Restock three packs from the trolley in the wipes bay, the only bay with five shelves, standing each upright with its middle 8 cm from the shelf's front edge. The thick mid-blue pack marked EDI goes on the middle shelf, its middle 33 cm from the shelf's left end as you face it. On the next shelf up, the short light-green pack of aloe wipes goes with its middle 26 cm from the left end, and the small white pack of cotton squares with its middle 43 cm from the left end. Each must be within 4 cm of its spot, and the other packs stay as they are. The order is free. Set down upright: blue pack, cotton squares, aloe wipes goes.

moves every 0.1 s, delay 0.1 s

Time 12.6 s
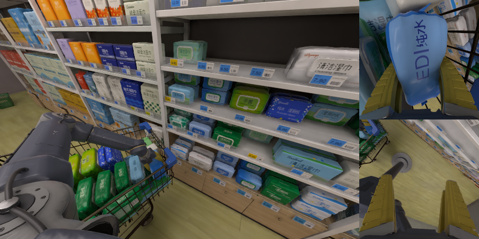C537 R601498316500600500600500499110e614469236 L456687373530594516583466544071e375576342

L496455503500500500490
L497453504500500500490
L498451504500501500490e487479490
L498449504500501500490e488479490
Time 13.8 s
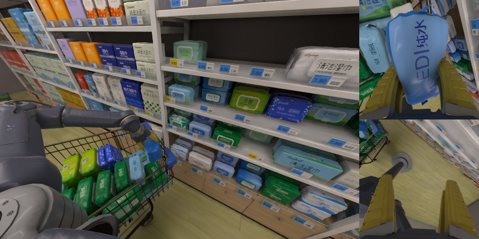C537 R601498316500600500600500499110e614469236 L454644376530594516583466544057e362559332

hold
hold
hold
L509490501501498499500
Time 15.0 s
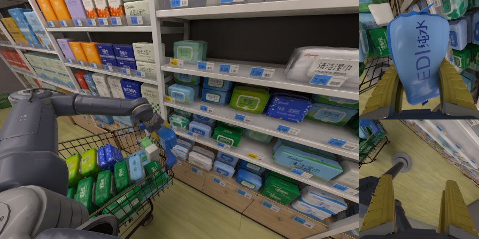C537 R601498316500600500600500499110e613469236 L477622381533590528572456554057e375553344

L540460509504491496500
L540460509504491496500e534481520
L540460509505491496500e536478519
L540460508505492496500e537478518
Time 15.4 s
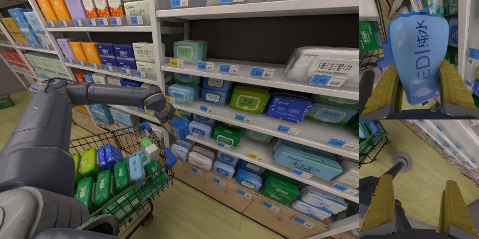C537 R601498316500600500600500499110e613469236 L493606385534586537562450561057e388547353

L539460508504492496500e538479516
L539460509504491496500e540478514
L540460509504491496500e541476512
L540460508504491496500e542476510
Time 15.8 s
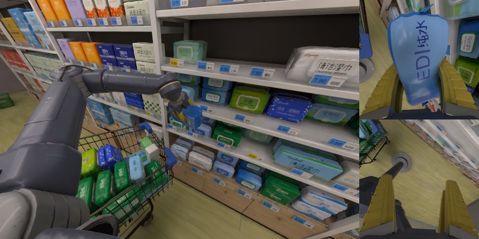C537 R601498316500600500600500499110e613469236 L510591388533582546551443565057e404538360

L540461510505492496500e542477508
L538467515508493494500e537483506
L536476522511494493500e532492506
L529488529514496491500e522506506
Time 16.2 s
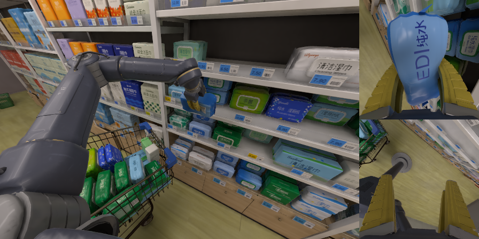C537 R601498316500600500600500499110e613469236 L526576393532577555540436566057e420529363

L524498534516499491500e513516507
L519504537515500492500e509522507
L519506537513500493500e511522506
L519506536510500495500e513520506
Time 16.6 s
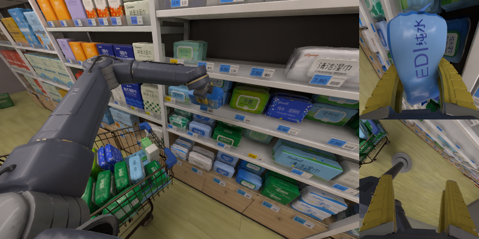C537 R601498316500600500600500499110e614469236 L537574406538561570529421553057e428534366

L517507534507501497500e515517505
L515508531503501499500e515513504
L513511527499500501500e517510503
L511513521495500503500e517506502
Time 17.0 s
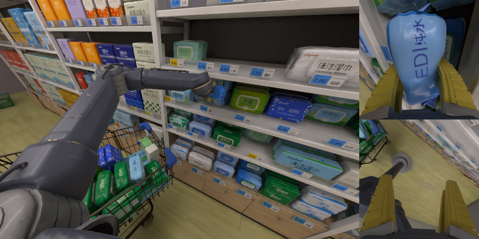C537 R601498316500600500600500499110e613469236 L545577420541552575525415546057e435540368

L508514516493500504500e517503502
L505514511492500504500e515501501
L504516508491500505500e514500501
L503515505490500505500e514500500
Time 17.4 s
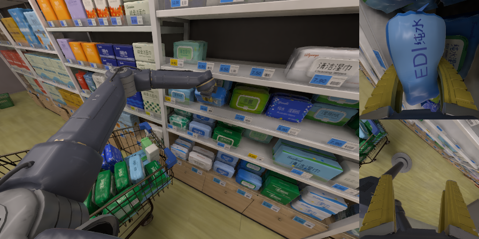C537 R601498316500600500600500499110e613469236 L549583427538561570529421553057e442542368

L502514503490500505500e513499500
L500510502492500504500
L500507501494501504500
L500504500
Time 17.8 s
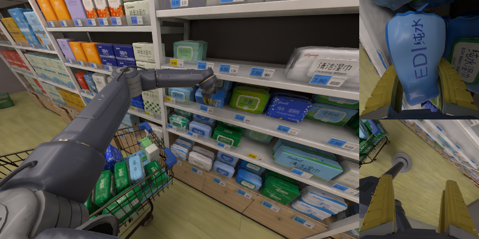C537 R601498316500600500600500499110e613469236 L549589429534572561534431563056e447542369

hold
hold
hold
hold
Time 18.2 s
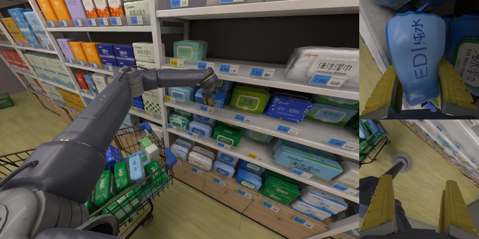C537 R601498316500600500600500499110e613469236 L550590429532574559536433565057e448542368

hold
L500499500500500500513
hold
hold
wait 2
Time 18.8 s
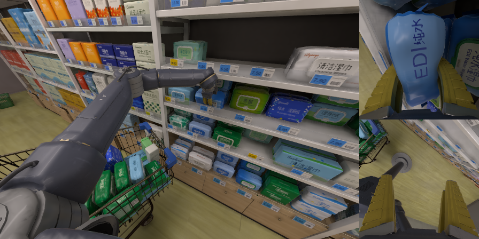C537 R601498316500600500600500499110e613469236 L550590429532574558536433565073e448542369

hold
L500499500500500500494
hold
hold
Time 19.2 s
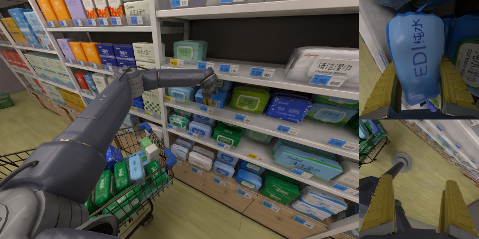C537 R601498316500600500600500499110e613469236 L550591429532575558536433565075e448543369

hold
L500498499501500500516
L500496500503500499500
L500494501505500497500
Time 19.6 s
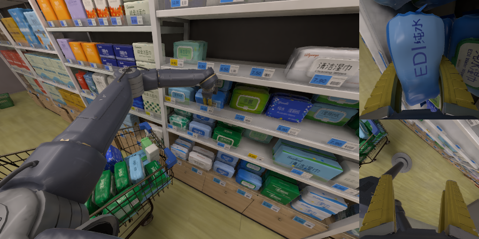C537 R601498316500600500600500499110e613469236 L550591429532574559536433565073e448543368

L501492502506500496500
L501492502507500496500
L500493500507500496500
L499491499507500496500
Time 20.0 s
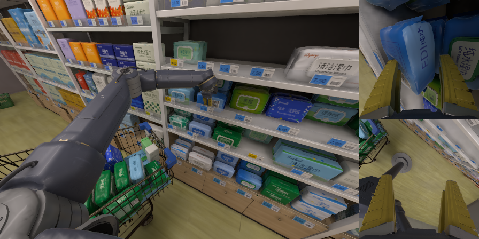C537 R601498316500600500600500499110e613469236 L550588430535568564533427560091e446543369

L497488495507500497500
L496486492506500497500
L492486486
L489486481e485486497
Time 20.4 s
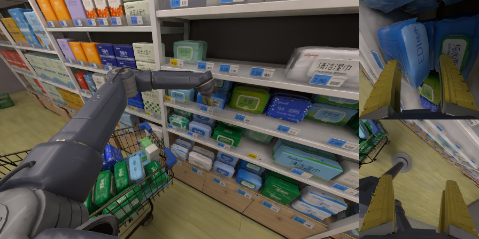C537 R601498316500600500600500499110e613469236 L549582428539559571528419552090e442543369

L486486475498500501500
L483486470496500503500
L478487465493500504500
L474487461491500505500e478476492
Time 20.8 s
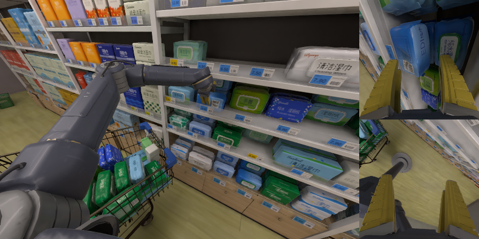C537 R601498316500600500600500499110e614469236 L542576417538562569530421554090e435537367

L473488461491500505500e479476491
L476489464491500505500
L482492473493500504500
L488495481495500503500
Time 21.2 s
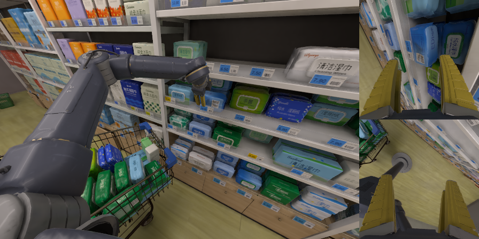C537 R601498316500600500600500499110e614469236 L532571402534571562534430562090e427529364

L493498490497500502500
hold
hold
hold
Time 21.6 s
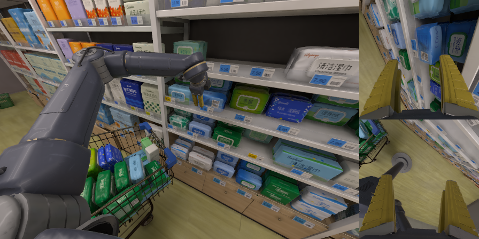C537 R601498316500600500600500499110e614469236 L529571398532574559536433565090e424526363

L488503503498503498505
L475507506497505495512
L459511510495507493500
L453513512495509491511e435531484
